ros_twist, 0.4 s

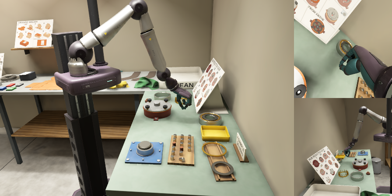R 334 450 939, 0 0 -100, 65 76 0, 0, tips 16 40 122, 17 50 123, 6 44 71, -10 40 64, -21 40 57. Base. Camera 1113 -409 1461, -74 56 -37, 62 78 -6

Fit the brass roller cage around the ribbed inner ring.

twist: {linear: {x: -0.145, y: 0.197, z: -0.021}, angular: {x: -0.01, y: 0.01, z: 0.27}}
gripper: {position: 0.000}
thumb: {thumb_x: 0.000, thumb_y: 0.002, thumb_z: 0.001}
index: {index_x: -0.001, index_y: 0.000, index_z: 0.002}
middle: {middle_x: 0.000, middle_y: 0.000, middle_z: 0.003}
ring: {ring_x: 0.000, ring_y: -0.001, ring_z: 0.000}
little: {little_x: 0.000, little_y: 0.000, little_z: 0.003}
cmd_vel: {linear: {x: 0.000, y: 0.000}, angular: {z: 0.000}}
